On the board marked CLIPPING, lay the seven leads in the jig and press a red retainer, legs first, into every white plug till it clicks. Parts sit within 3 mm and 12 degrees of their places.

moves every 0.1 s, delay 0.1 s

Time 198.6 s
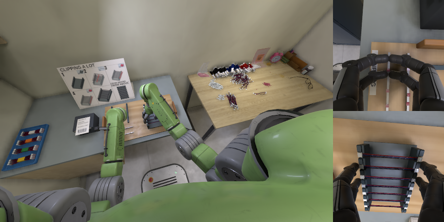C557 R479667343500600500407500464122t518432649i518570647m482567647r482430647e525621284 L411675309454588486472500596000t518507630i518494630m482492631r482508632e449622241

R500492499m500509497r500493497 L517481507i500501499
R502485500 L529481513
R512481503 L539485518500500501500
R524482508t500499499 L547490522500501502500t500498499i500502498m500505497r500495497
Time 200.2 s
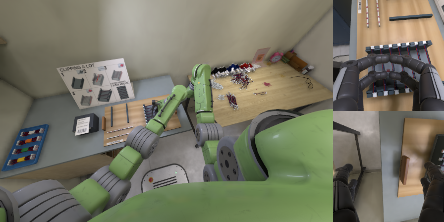C557 R535655365482598495406481471126t518421644i518579644m482578644r482422644e545612293 L480661344437577492487500599000t518508630i518494629m482491631r482509630e480604283

R528497509499502503500 L525508513m500503498
R518497505500501501500 L509515505
R508498502 L498514500
L494507498
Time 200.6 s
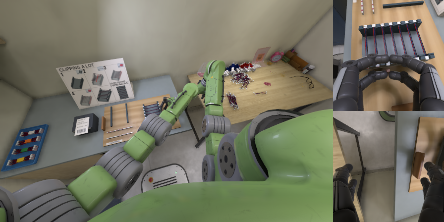C557 R548655369476597493407475473126t518421644i518579644m482578644r482422644e550609298 L492664349435576492489501599000t518508630i518494629m482491631r482509630e490600291

R499499498500501500500 Lr500497499
hold
R500499499500500500500
L499500499
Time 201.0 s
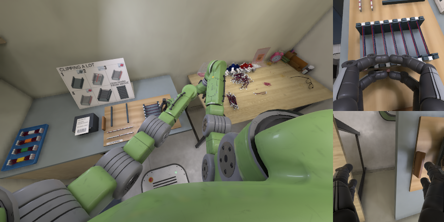C557 R549654370476597493407475474126t518421644i518579644m482578644r482422644e552609299 L491666350436576493490500599000t518508630i518494629m482491631r482509631e490602291

hold
hold
hold
L498499499
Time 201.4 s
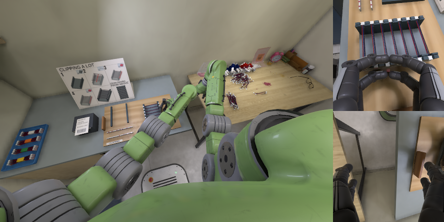C557 R549654370476597493407475474126t518421644i518579644m482578644r482422644e551608299 L491666350436576493490500599000t518508630i518494629m482491631r482509631e489602290

L497499499
L497499499
L497499498
hold
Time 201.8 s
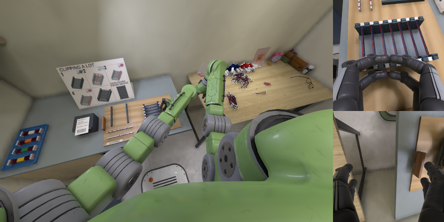C557 R549654370476597493407475474126t518421644i518579644m482578644r482422644e551608299 L490666350436576493490500599000t518508630i518494629m482491631r482509631e489602291

hold
L499499497
hold
L499499497
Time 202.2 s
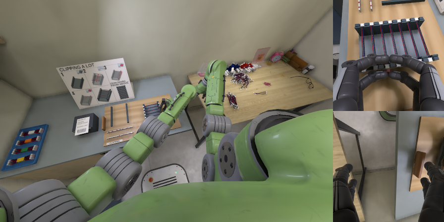C557 R549654370476597493407475474126t518421644i518579644m482578644r482422644e552609299 L490666349436576493490500599000t518508630i518494629m482491631r482509631e488602290

hold
L498499498
hold
hold
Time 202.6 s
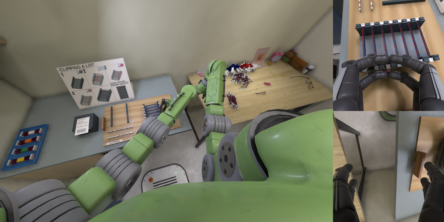C557 R549654370476597493407475474126t518421644i518579644m482578644r482422644e551608299 L490666349436576493490500599000t518508630i518494629m482491631r482509631e488603290

hold
hold
hold
L498499497
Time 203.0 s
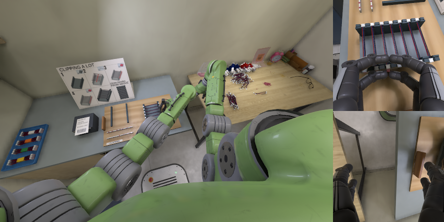C557 R549654370476597493407475474126t518421644i518579644m482578644r482422644e551608299 L490666349436576493490500599000t518508630i518494629m482491631r482509631e488603290

hold
hold
hold
hold
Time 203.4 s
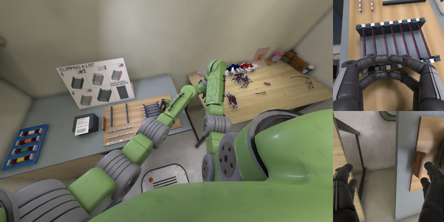C557 R549654370476597493407475474126t518421644i518579644m482578644r482422644e552608299 L490666349436576493490500599000t518508630i518494629m482491630r482509631e488603289

L498499498501496495500
L497499497502491491500
L496500497502489489500
L496500498502489489500
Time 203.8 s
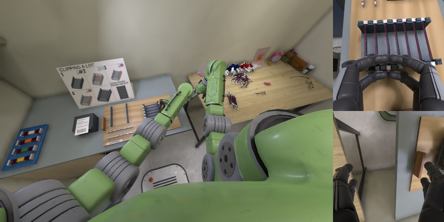C557 R549654370476597493407475474126t518421644i518579644m482578644r482422644e551608299 L489666348443582490481499598000t518508630i518494629m482491630r482509631e485604289

L497499498501493493500
hold
hold
hold
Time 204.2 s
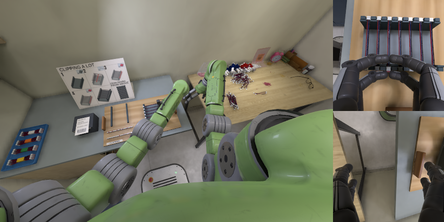C557 R549654370476597493407475474126t518421644i518579644m482578644r482422644e552608299 L489666348451586486473500596000t518508630i518494629m482491630r482509631e482606289

Lt500501500i500499500m500501499r500498499
Lt500503501i500496501m500499500r500501500
Lt500504501i500494501m500497500r500503500
L501494499m500496501r500504500
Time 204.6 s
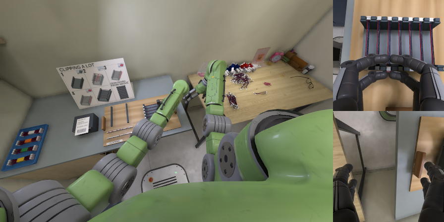C557 R549654370476597493407475474126t518421644i518579644m482578644r482422644e552608299 L489666348451586486473500596002t518509630i518492630m482491630r482509631e482606289

L503488499t500502500m500497500
L503485499
L501486499
L500491499
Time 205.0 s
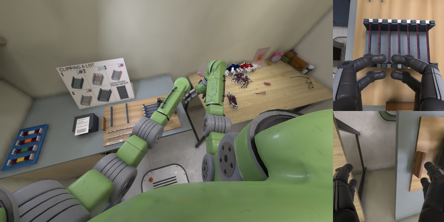C557 R549654370476597493407475474126t518421644i518579644m482578644r482422644e552608299 L490662348451586487473500596008t518512631i518488631m482488630r482512631e482603289

hold
hold
hold
R498499498 L498499498
R496499498 L496499497 B501498499
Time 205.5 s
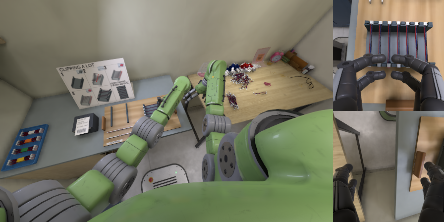C557 R549654370476597493407475474126t518421644i518579644m482578644r482422644e552608299 L490661348451586486473500596008t518512631i518488631m482488630r482513631e483602289

R492499497 L492499495500499500500 B502495497
R489499496500499500500 L489499495 B502492496
R487500496 L487500494500499500500 B502490495
R484499495500498500500 L485499492500499500500 B503489494
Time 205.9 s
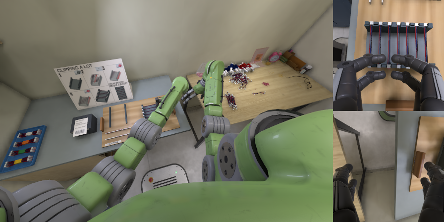C557 R546654369476597493407475473126t518421644i518579644m482578644r482422644e550609298 L487661347452586486472500596008t518512631i518488631m482488630r482513631e481602288

R481499493 L483499490500498500500 B504488493
R479499493500499500500 L480499490 B505486492
R479499493500498500500 L479500490500498500500 B505486492
R479499493 L481500490 B504486492
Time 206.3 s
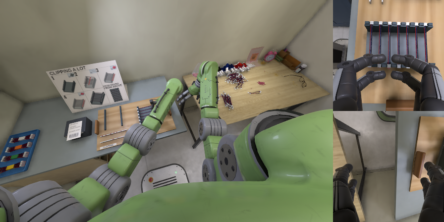C557 R537654367477597493407476471126t518421644i518579644m482578644r482422644e547610296 L479660343452587485470500596008t518512631i518488631m482488630r482513631e475605283

R480499493 L481499490 B504486493
R481499492500499500500 L482499490500498501500 B504486493
R483499493500498500500 L484499491 B504488493
R485500495 L486500492499499500500 B503490494
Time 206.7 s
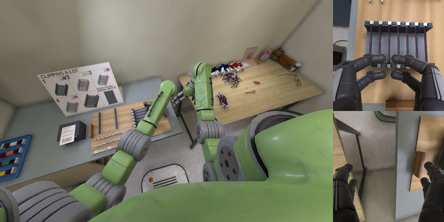C557 R529654364477597492408476469126t518421644i518579644m482578644r482422644e544612294 L472660339453587484468499595008t518512631i518488631m482488630r482513631e470606278

R487499496500499501500 L488500493499499500500 B502491495
R490499496 L490499495 B502493497
R494499496 L494499496 B501496498
hold
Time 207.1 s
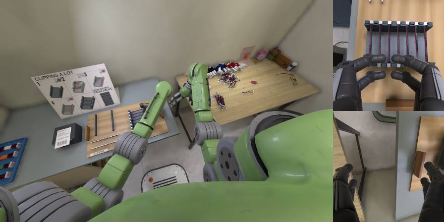C557 R524654362476597492409475468126t518421644i518579644m482578644r482422644e543612293 L467660337453586483467500594008t518512631i518488631m482488630r482513631e468607276

hold
R498499498 L498499498
R491500496501500499500 L493500494
R483501493501499497500 L485501490
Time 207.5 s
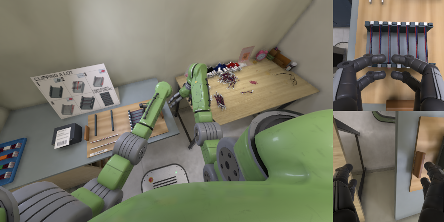C557 R524654362477597492409475468126t518421644i518579644m482578644r482422644e543613293 L467660337453586483467500594008t518512631i518488631m482488630r482513631e468607276

R471501488502498496500 L475500484
R461501484503498495500 L466499478
R452502481503497494500 L459500473
R448502480502497493500 L455500471
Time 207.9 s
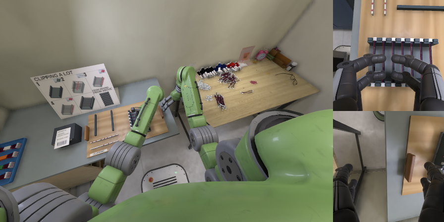C557 R510655357483598495408483465126t518421644i518579644m482578644r482422644e539615289 L455661329453587484467500594008t518512631i518488631m482488630r482513631e462609267

R447503480502497493500 L454501470500500500500
R447503480503497494500e479500496 L454503470e483515467
R447503480503497495500e478498497 L454508471
R448502480502498495500 L455512471499499500500
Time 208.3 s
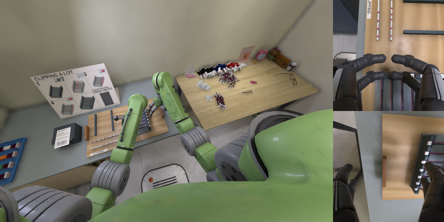C557 R488656349494600498408494460126t518421644i518579644m482578644r482422644e530616286 L436661317454587484467500594008t518512631i518488631m482488630r482513631e454613252

R448502480502498496500 L456514471
R448503480501498498500 L457514472500500500500
R452503482 L460515474
R459503484 L465513477
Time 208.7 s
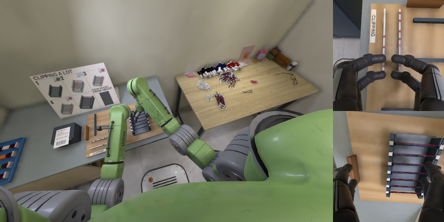C557 R465657340501600500409501458126t518421644i518579644m482578644r482422644e519614287 L417666305455588484467500594008t518512631i518488631m482488630r482513631e450619240

R472506489500500501500 L475511483500500500500
R485509493 L485509488
R495506497 L493504494
R500502499
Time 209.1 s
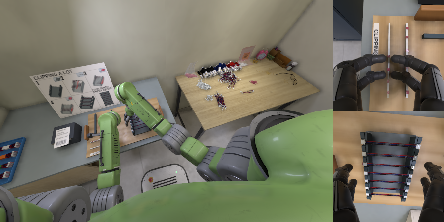C557 R454660336501600500409501458126t518421644i518579644m482578644r482422644e511615288 L407671298456588484467501594008t518512631i518488631m482488630r482513631e451623233

L501499499
L501500499
hold
hold
R501499500 L502500500
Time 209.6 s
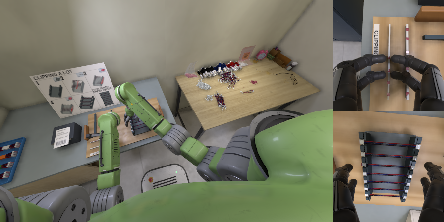C557 R454660336500600500409500458126t518421644i518579644m482578644r482422644e511615287 L406671298455588484467500594008t518512631i518488631m482488630r482513631e450623233

L503500501
hold
hold
R501503500 L501501499500499500500
